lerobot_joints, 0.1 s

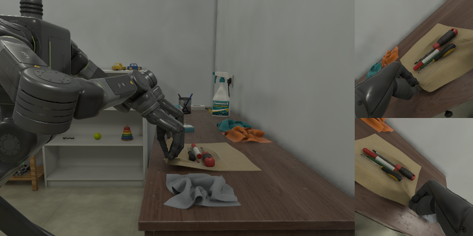R joints 63 49 -76 123 33 -81 74, 447 -166 852, 0 0 -100, 100 -1 0, 0, tips 15 39 125, 19 47 124, 3 50 126, -13 47 122, -28 49 110. L joints 47 26 -58 115 20 -95 61, 461 73 848, 0 0 -100, -100 1 0, 0, tips 15 -34 125, 21 -48 125, 5 -49 126, -13 -47 122, -27 -49 109. Torso joints 276. Base. Camera 429 -964 1108, 5 98 -18, 100 -4 1
{"right_j1.pos": 62.9, "right_j2.pos": 49.3, "right_j3.pos": -76.3, "right_j4.pos": 123.0, "right_j5.pos": 33.3, "right_j6.pos": -81.0, "right_j7.pos": 73.6, "right_grip.pos": 0, "right_thumb_x.pos": 14.5, "right_thumb_y.pos": 39.0, "right_thumb_z.pos": 124.9, "right_index_x.pos": 18.6, "right_index_y.pos": 47.1, "right_index_z.pos": 124.4, "right_middle_x.pos": 3.5, "right_middle_y.pos": 49.7, "right_middle_z.pos": 126.3, "right_ring_x.pos": -12.7, "right_ring_y.pos": 47.3, "right_ring_z.pos": 121.5, "right_little_x.pos": -28.0, "right_little_y.pos": 48.8, "right_little_z.pos": 109.6, "left_j1.pos": 47.1, "left_j2.pos": 26.2, "left_j3.pos": -57.8, "left_j4.pos": 114.8, "left_j5.pos": 20.0, "left_j6.pos": -95.3, "left_j7.pos": 61.2, "left_grip.pos": 0, "left_thumb_x.pos": 14.8, "left_thumb_y.pos": -34.4, "left_thumb_z.pos": 124.8, "left_index_x.pos": 21.2, "left_index_y.pos": -48.0, "left_index_z.pos": 124.8, "left_middle_x.pos": 4.6, "left_middle_y.pos": -49.2, "left_middle_z.pos": 125.7, "left_ring_x.pos": -12.9, "left_ring_y.pos": -46.7, "left_ring_z.pos": 122.1, "left_little_x.pos": -27.3, "left_little_y.pos": -49.1, "left_little_z.pos": 109.3, "t1.pos": 275.9, "forward.pos": 0.0, "left.pos": 0.0, "turn_left.pos": 0.0}

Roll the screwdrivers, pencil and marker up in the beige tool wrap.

{"right_j1.pos": 62.7, "right_j2.pos": 49.7, "right_j3.pos": -76.2, "right_j4.pos": 124.7, "right_j5.pos": 33.3, "right_j6.pos": -82.1, "right_j7.pos": 74.3, "right_grip.pos": 0, "right_thumb_x.pos": 18.1, "right_thumb_y.pos": 69.4, "right_thumb_z.pos": 111.0, "right_index_x.pos": 19.6, "right_index_y.pos": 32.9, "right_index_z.pos": 118.6, "right_middle_x.pos": 4.7, "right_middle_y.pos": 40.3, "right_middle_z.pos": 121.6, "right_ring_x.pos": -12.7, "right_ring_y.pos": 47.2, "right_ring_z.pos": 121.5, "right_little_x.pos": -28.0, "right_little_y.pos": 48.8, "right_little_z.pos": 109.6, "left_j1.pos": 47.3, "left_j2.pos": 26.1, "left_j3.pos": -57.7, "left_j4.pos": 114.8, "left_j5.pos": 20.1, "left_j6.pos": -95.5, "left_j7.pos": 61.2, "left_grip.pos": 0, "left_thumb_x.pos": 17.2, "left_thumb_y.pos": -59.9, "left_thumb_z.pos": 114.6, "left_index_x.pos": 19.2, "left_index_y.pos": -34.2, "left_index_z.pos": 119.2, "left_middle_x.pos": 4.9, "left_middle_y.pos": -41.1, "left_middle_z.pos": 121.5, "left_ring_x.pos": -12.9, "left_ring_y.pos": -46.6, "left_ring_z.pos": 122.1, "left_little_x.pos": -27.1, "left_little_y.pos": -49.1, "left_little_z.pos": 109.3, "t1.pos": 275.9, "forward.pos": 0.0, "left.pos": 0.0, "turn_left.pos": 0.0}
